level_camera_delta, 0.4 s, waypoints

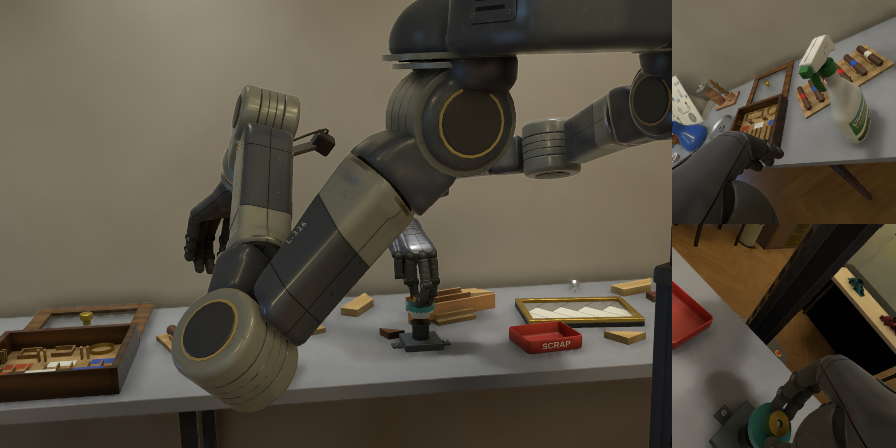R 134 394 1323, 0 100 0, 33 0 -94, 22, tips 15 26 124, 24 64 126, 6 63 126, -10 43 56, -22 42 51. L -139 262 1019, 0 100 0, 60 0 -80, 96, tips 15 12 123, 21 -106 124, 4 -106 125, -13 -107 122, -28 -104 102. Base. Camera 487, -1 20 98, 100 3 0

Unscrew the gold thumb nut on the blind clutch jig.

R501501501500590500504t501498500i500504500m500505500r500499502l500500502 L501500501500500500500 B500500500
